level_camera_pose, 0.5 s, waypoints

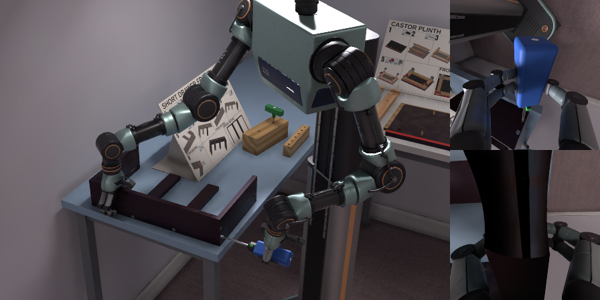R -347 1262 1761, 1 100 0, -45 0 -90, 36, tips 0 -27 129, 12 26 131, -12 26 131. L 137 1234 1519, -4 90 44, -41 39 -83, 35, tips 0 32 147, 12 -21 142, -12 -20 142. Base. Camera 1270, 0 51 86, 100 0 0
R413815690501600500455500410036t500500500i500500500m500500500 L534809630496590544459539417035t500500500i500500500m500500500 B500500500

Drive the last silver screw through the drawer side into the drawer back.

R415820691502600501455502411036i500501500m500501500 L531808630494591542458536416021t500456480i500530487m500530486
